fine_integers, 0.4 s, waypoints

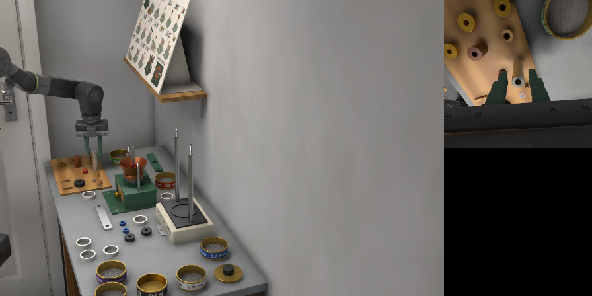R 492 -298 79, 0 0 -100, 32 -95 0, 32. Base. Camera -1303 -1129 989, 89 18 -42, 21 -98 2
49204,-29826,7945,30989,5143,-26,3171,0,0,0

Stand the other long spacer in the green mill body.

49182,-29810,7946,30998,5145,-37,71,19,12,0
